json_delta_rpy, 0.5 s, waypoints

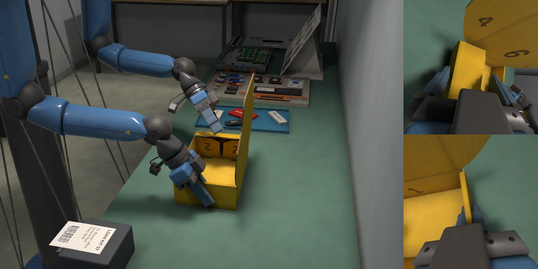R 490 -154 28, 57 2 -82, 3 -100 -1, 14. L 467 73 102, 61 -44 -66, 4 -81 58, 94. Base. Camera 698 -960 657, -23 85 -47, 97 26 -2

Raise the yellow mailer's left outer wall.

{"right": {"position": {"x": 0.2, "y": 0.2, "z": -3.7}, "rotation": {"roll": 0.0, "pitch": -1.3, "yaw": 0.0}, "grip": 0.10}, "left": {"position": {"x": 0.1, "y": -3.8, "z": 1.6}, "rotation": {"roll": -2.0, "pitch": -1.1, "yaw": 0.6}, "grip": 0.72}, "base": {"forward": 0.0, "left": 0.2, "turn_left": 0.0}}
